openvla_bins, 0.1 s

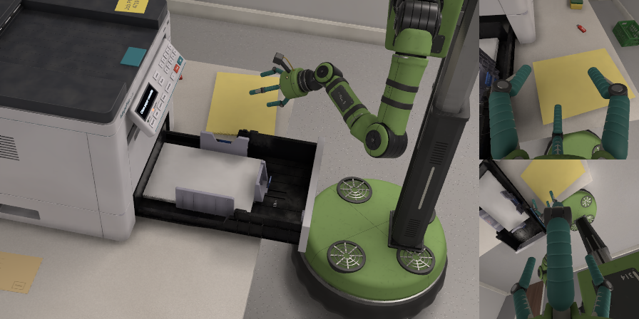R 128 -485 1829, -4 70 71, 20 -69 69, 102. L 63 -204 2047, -81 12 58, 10 -94 33, 92. Camera 2195, 4 -70 -71

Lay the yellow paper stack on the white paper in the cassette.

128 128 128 128 128 128 255 128 131 131 128 128 128 165
